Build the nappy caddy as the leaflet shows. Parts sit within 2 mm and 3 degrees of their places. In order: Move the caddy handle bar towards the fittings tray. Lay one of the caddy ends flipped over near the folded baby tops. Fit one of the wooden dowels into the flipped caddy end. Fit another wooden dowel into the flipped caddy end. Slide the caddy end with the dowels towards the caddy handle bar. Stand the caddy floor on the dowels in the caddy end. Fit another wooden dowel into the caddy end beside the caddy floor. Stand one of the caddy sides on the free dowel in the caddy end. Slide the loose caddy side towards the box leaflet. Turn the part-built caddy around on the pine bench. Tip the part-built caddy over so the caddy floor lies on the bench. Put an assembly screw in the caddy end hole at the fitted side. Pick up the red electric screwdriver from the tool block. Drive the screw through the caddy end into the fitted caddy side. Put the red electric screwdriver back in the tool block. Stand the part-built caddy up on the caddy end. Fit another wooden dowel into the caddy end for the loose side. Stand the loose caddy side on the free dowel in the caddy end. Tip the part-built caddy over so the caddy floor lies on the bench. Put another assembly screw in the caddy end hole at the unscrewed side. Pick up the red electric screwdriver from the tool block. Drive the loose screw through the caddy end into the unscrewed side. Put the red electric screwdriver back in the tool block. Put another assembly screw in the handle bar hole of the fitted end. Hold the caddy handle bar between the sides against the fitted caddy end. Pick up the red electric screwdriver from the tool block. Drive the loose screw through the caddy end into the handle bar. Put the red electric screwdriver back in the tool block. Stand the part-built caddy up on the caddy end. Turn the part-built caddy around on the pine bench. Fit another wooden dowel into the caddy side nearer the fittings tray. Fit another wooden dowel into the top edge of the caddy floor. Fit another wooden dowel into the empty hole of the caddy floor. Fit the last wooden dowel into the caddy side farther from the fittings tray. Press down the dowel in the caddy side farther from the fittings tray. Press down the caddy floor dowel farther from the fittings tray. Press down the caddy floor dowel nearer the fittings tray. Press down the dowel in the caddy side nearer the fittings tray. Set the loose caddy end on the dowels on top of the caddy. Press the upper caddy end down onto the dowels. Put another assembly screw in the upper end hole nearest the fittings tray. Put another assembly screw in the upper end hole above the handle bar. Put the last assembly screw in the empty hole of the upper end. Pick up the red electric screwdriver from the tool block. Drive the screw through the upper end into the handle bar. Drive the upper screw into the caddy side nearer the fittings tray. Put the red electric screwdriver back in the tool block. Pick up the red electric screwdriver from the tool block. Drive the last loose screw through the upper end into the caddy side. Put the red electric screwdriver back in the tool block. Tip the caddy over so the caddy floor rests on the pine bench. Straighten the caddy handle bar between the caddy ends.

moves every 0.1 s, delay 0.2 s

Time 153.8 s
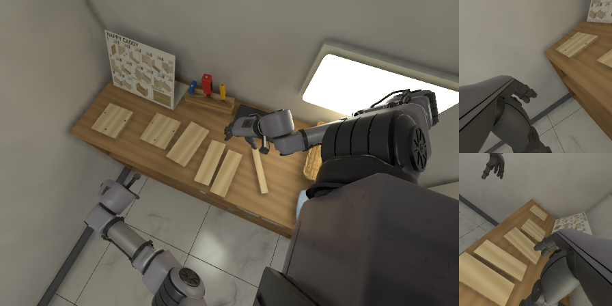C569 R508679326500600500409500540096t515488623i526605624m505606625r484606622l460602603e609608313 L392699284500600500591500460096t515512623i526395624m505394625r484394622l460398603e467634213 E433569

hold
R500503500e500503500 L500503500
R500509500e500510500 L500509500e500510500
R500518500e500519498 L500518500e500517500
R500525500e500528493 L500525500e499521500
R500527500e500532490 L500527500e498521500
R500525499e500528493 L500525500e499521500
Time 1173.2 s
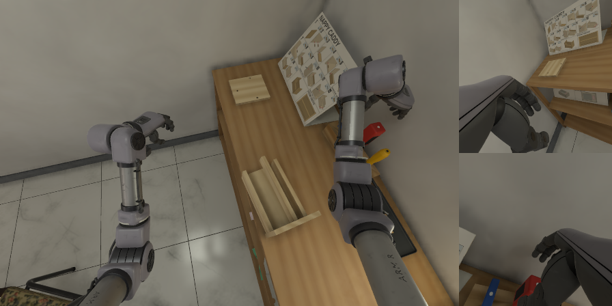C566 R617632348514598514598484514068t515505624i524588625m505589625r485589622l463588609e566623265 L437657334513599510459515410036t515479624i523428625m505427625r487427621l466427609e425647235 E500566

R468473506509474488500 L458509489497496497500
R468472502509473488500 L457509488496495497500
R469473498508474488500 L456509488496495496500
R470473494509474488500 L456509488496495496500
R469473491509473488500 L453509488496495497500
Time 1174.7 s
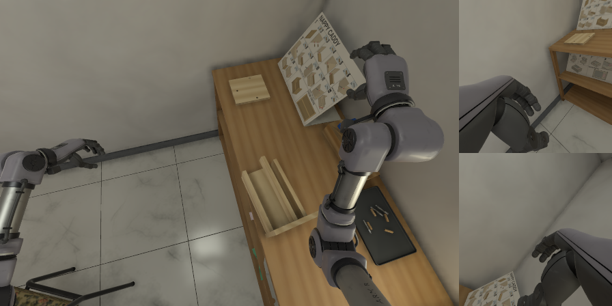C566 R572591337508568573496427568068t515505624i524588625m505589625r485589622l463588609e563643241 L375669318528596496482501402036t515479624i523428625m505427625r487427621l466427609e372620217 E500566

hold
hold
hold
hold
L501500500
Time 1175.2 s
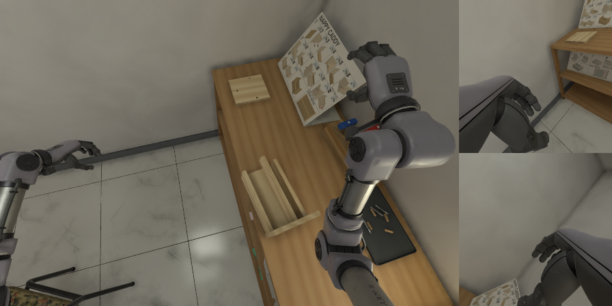C566 R571590336505568574492427568068t515505624i524588625m505589625r485589622l463588609e564643241 L373669317528596495482500402036t515479624i523428625m505427625r487427621l466427609e371620217 E500566

L501501500
hold
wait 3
B497500495
B493501487
B487501476
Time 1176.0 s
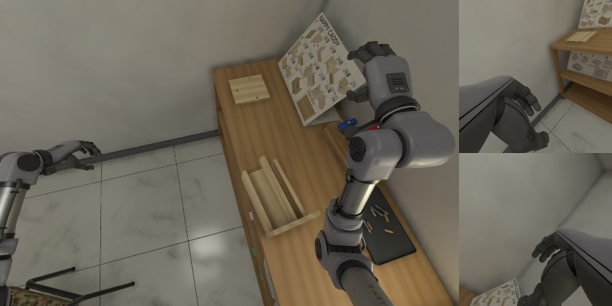C566 R571590336505568573492427568068t515505624i524588625m505589625r485589622l463588609e565643240 L373669317528596495482500402036t515479624i523428625m505427625r487427621l466427609e372620217 E500566

B482502466
B478502457
B473503449
B469504441
B465505434
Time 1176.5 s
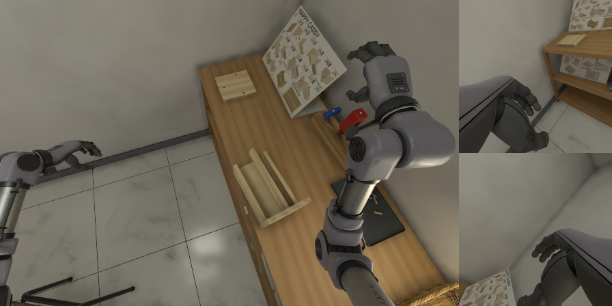C566 R571590336505568573492427568068t515505624i524588625m505589625r485589622l463588609e565643238 L373669317528596495482500402036t515479624i523428625m505427625r487427621l466427609e372620217 E500566

B462506427
B460506423
B457507418
B455507414
B456507415
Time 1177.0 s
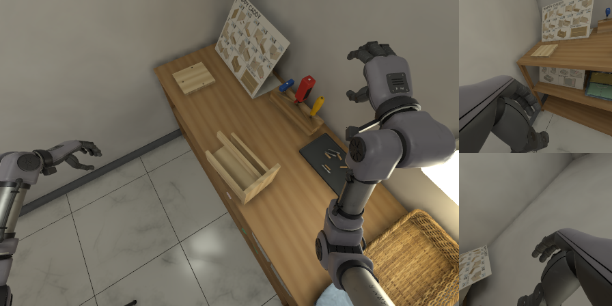C566 R571590336505568574492427568068t515505624i524588625m505589625r485589622l463588609e566643236 L373669317528596495482500402036t515479624i523428625m505427625r487427621l466427609e372620218 E500566

B456507415
B455507414
B457506418
B458506419
B461506425
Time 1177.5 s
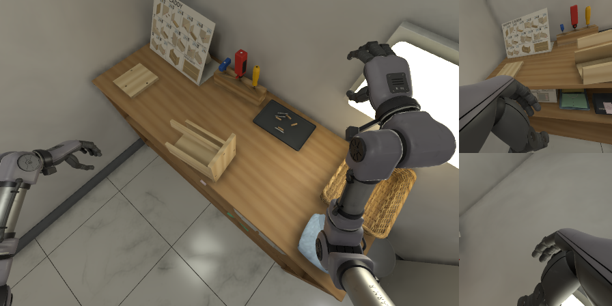C566 R571590336505568574492427568068t515505624i524588625m505589625r485589622l463588609e566643236 L373670317528596495482500402036t515479624i523428625m505427625r487427621l466427609e372620218 E500566

B464506430
B467505437
B471504444
B474503452
B480502461
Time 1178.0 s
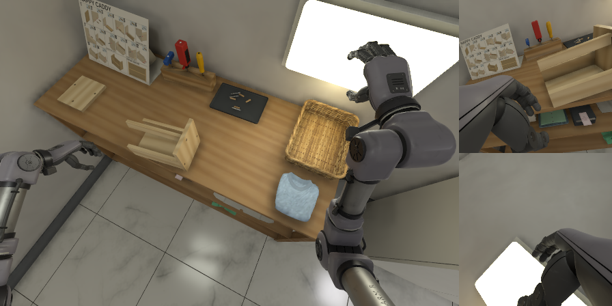C566 R571590336505568574492427568068t515505624i524588625m505589625r485589622l463588609e566643238 L373669317528596495482500402036t515479624i523428625m505427625r487427621l466427609e372620218 E500566

B485501470
B489501479
B495500490
hold
hold
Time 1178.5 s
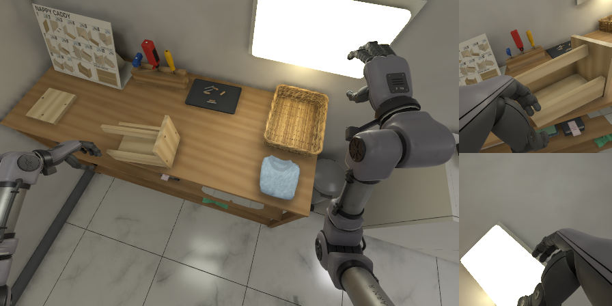C566 R571590336505568574492427568068t515505624i524588625m505589625r485589622l463588609e565643241 L373670317528596495482500402036t515479624i523428625m505427625r487427621l466427609e372620217 E500566

hold
L500500499
hold
hold
L486497493
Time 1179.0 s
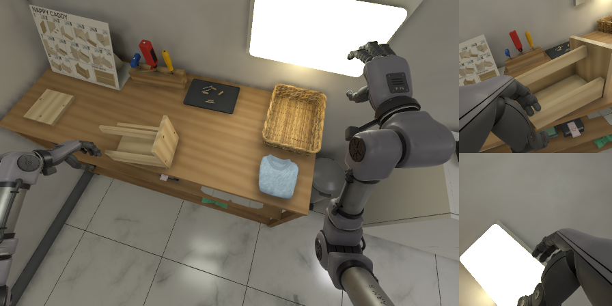C566 R571590336505568573492427568068t515505624i524588625m505589625r485589622l463588609e565643241 L373669317528596495482500402036t515479624i523428625m505427625r487427621l466427609e372620216 E500566

L471494485
L456492481
L453494485
L468502502500499500500
L490511519
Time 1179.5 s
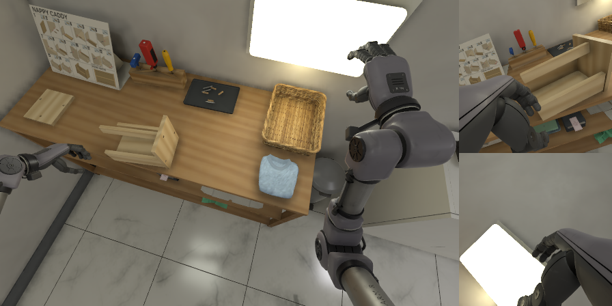C566 R571590336505568573492427568068t515505624i524588625m505589625r485589622l463588609e565643241 L361667312527596495482500402036t515479624i523428625m505427625r487427621l466427609e364609214 E500566

L516519534
L530522540500500500500
L535520540
L533517534
L527513526
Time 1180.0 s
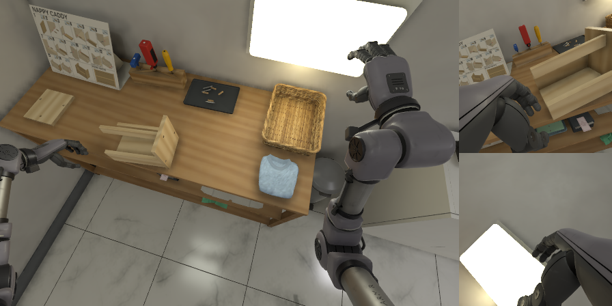C566 R571590336505568573492427568068t515505624i524588625m505589625r485589622l463588609e564643241 L362674324528596495483500401036t515479624i523428625m505428625r487427621l466427609e379622231 E500566

L519508518
L510504510
hold
hold
hold
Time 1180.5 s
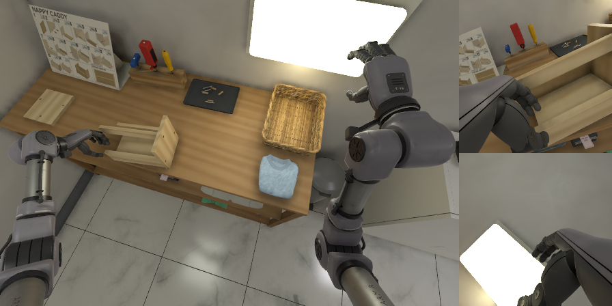C566 R571590336505568574492427568068t515505624i524588625m505589625r485589622l463588609e564643241 L373679334528596495483500401036t515479624i523428625m505428625r487427621l466427609e387626239 E500566

hold
L503510500
L506521499
L508528499
L508528499
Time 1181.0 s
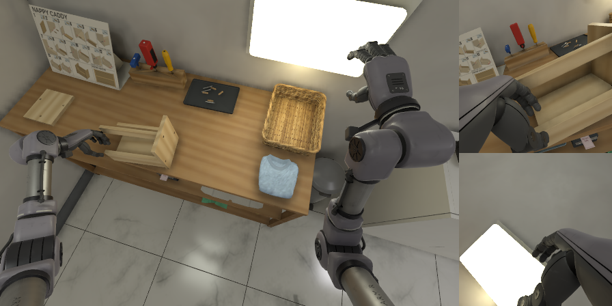C566 R571590336505568573492427568068t515505624i524588625m505589625r485589622l463588609e565643241 L373682334528596495483500401036t515479624i523428625m505428625r487427621l466427609e389627240 E500566

L506524500
L505518499
hold
L501503500
hold
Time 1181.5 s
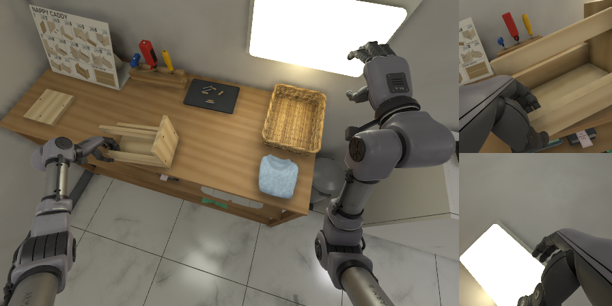C566 R571590336505568573492427568068t515505624i524588625m505589625r485589622l463588609e564643241 L377693333528596495483500401036t515479624i523428625m505428625r487427621l466427609e393629242 E500566

hold
Li500501500m500501500r500501500l500502500
Lt500496500i500504500m500504500r500505500l501505500
hold
Li500504500m500504500r500505500l501505500
Lt500497500i500504500m500504500r500505500l501505500
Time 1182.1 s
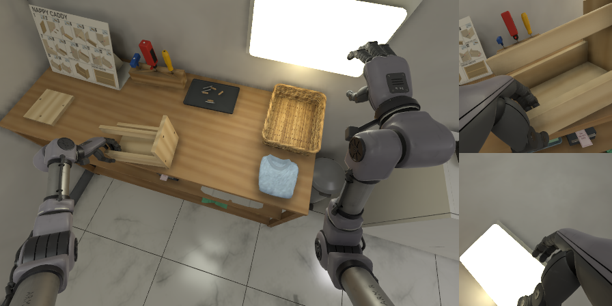C566 R571590336505568573492427568068t515505624i524588625m505589625r485589622l463588609e565643241 L377694333528596495483500401032t515477624i523430625m505430625r487430622l467430609e393629242 E500566

Lt500497500i500504500m500504500r500505500l501505500
Lt500497500i500504500m500504500r500505500l501505500
Lt500497500i500504500m500504500r500505500l501505500
Lt500497500i500504500m500504500r500505500l501505500
Lt500496500i500504500m500504500r500505500l501505500
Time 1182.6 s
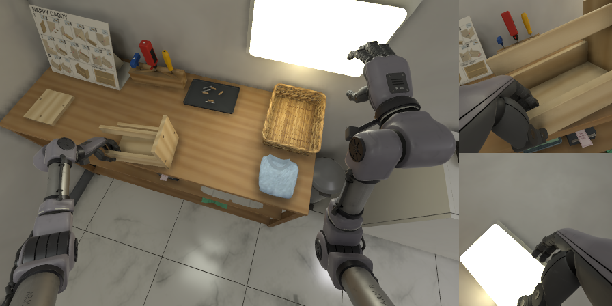C566 R571590336505568573492427568068t515505624i524588625m505589625r485589622l463588609e565643241 L377694333528596495483500401022t515472624i522436625m505436625r488437622l469437609e393629242 E500566

Lt500496500i500504500m500504500r500499500l501505500
Lt500496500i500504500m500504500r500499500l501505500
Lt500499500i500504500m500504500l501505500
Lt500492498i500504499m500502499r500501500l500501500
Lt502474490i499513495m500506497r500504499
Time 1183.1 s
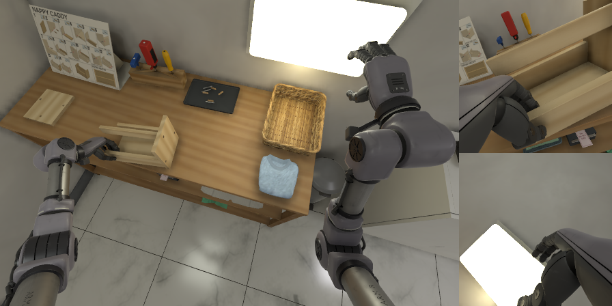C566 R571590336505568573492427568068t515505624i524588625m505589625r485589622l463588609e564643241 L377693334528596495483500401013t515469624i522441625m505441625r488439622l470445609e393629242 E500566

Lt505458478i498521490m500510495r500506498
Lt507456474i498524488m500512494r500506498
Lt507456474i498526487m500514493r500506498
Lm500515493l500501500
hold
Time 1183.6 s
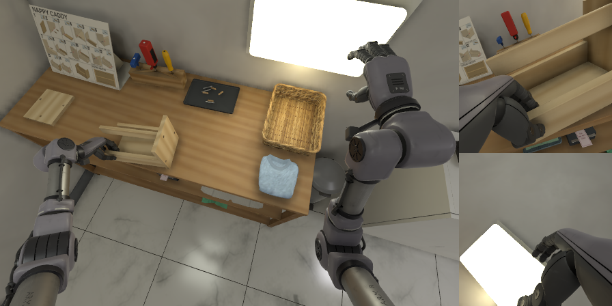C566 R571590336505568573492427568068t515505624i524588625m505589625r485589622l463588609e564643241 L377694333528596496483500401009t515465623i521442625m505441625r488441622l470445609e393629242 E500566

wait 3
L499500500
hold
hold
L502491499500500505500
L506482499501500510500
L512471499502501514500
L515464500503501517500
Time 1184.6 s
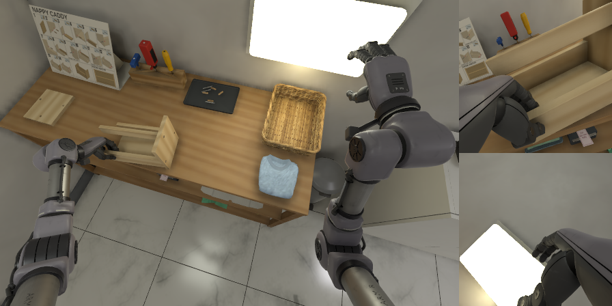C566 R571590336505568573492427568068t515505624i524588625m505589625r485589622l463588609e564643241 L377691333522598496483500401009t515465624i521442625m505442625r488441622l470446609e393632238 E500566

L519462501503501518500
L521465501503501518500
L523468500503502518500
L526469500503502519500
L529472499503502518500
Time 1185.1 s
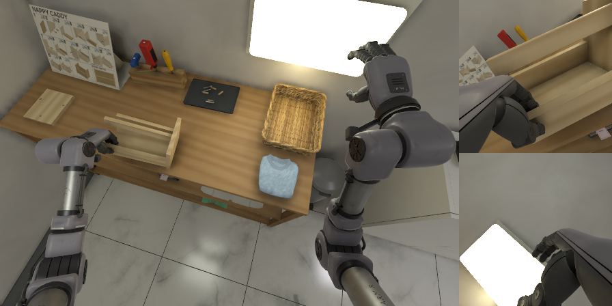C566 R571590336505568573492427568068t515505624i524588625m505589625r485589622l463588609e565643241 L385674333490600502481500402009t515465624i521442625m505442625r488441622l470446609e399639230 E500566

L530473499503502518500
L531476498503502518500
L533478498503502518500
L531482498503502516500t509456474r500507497
L529486498502502514500
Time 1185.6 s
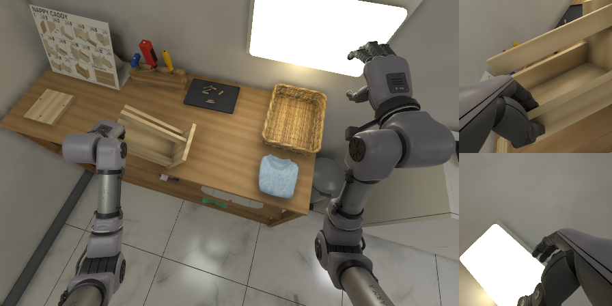C566 R571590336505568573492427568068t515505624i524588625m505589625r485589622l463588609e564643241 L399660331460591509479501402009t514465624i521442625m505442625r488441622l470446609e421647231 E500566

L522490498501502511500
L516493499501501508500
L509496501r500505498
L504499502
L501500502
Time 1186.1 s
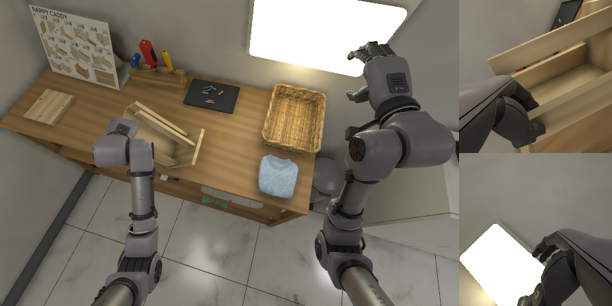C566 R571590336505568573492427568068t515505624i524588625m505589625r485589622l463588609e564643241 L408655330445582513477500403009t515466624i521442625m505442625r488442621l470446609e439649231 E500566

L501500501500500500500
hold
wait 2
L500500501500500500500
L499500502 B500499500
L498500502 B499497500
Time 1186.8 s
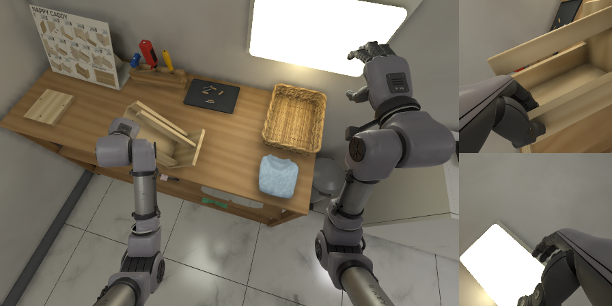C566 R571590336505568573492427568068t515505624i524588625m505589625r485589622l463588609e565643241 L408654330444582513476500403009t515466624i521442625m505442625r488442621l470446609e440649231 E500566

L497500502 B499496500
L497500502 B499495500
L495500503 B499495500
L494501503 B498493500
L493501503 B497492500
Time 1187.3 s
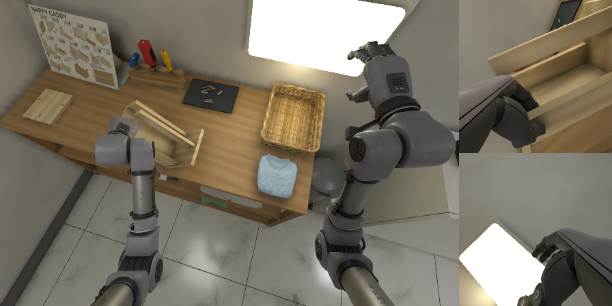C566 R571590336505568573492427568068t515505624i524588625m505589625r485589622l463588609e565643241 L406654331444582513476500403009t515466624i521442625m505442625r488442621l470446609e438649231 E500566

L492501503 B497491500
L491501503 B497491500
L490501504 B497490501
L490500504 B497489501
L489500504 B497488500
